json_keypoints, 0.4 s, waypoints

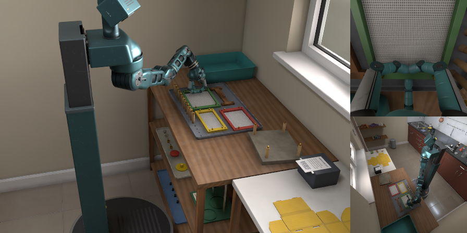R 503 414 10, 0 -3 -100, -88 47 -2, 12, tips 0 -7 135, 6 4 135, -25 14 136. Base. Camera -92 -1473 1056, 21 83 -52, 97 -24 0
{"arm": {"points": [502.6, 417.4, 130.3, 517.2, 406.1, 10.7, 488.9, 421.2, 10.1], "thumb": [0.0, -6.8, 135.0], "index": [6.3, 3.6, 134.7], "middle": [-25.1, 14.5, 135.6]}, "base": [0.0, 0.0, 0.000]}

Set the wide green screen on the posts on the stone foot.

{"arm": {"points": [501.9, 417.2, 163.9, 511.3, 408.7, 44.1, 493.7, 418.1, 43.7], "thumb": [0.0, 3.2, 127.2], "index": [-6.7, -3.3, 122.8], "middle": [-8.1, 4.5, 125.6]}, "base": [0.2, 0.0, 0.000]}
